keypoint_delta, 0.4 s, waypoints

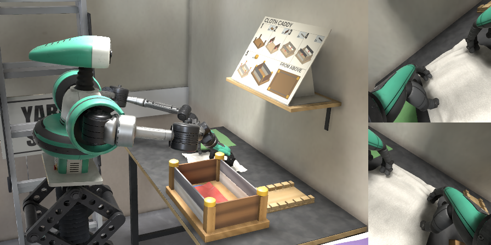R 175 831 1764, -1 99 11, 96 -2 29, 57, tips 15 11 124, 24 83 125, 6 83 126, -10 40 66, -22 39 60. L 126 831 1927, 5 99 -10, -96 2 -28, 58, tips 15 -11 124, 24 -83 125, 7 -83 125, -10 -40 66, -22 -39 60. Base. Camera 1660, 1 34 94, 100 -2 0

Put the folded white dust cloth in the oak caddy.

R499514501496500499505500500t500500500i501500500m500500500r500500500l500500500 L501515500494499498502499500t500500500i500500500m500499500r500500500l501500500 B500500500
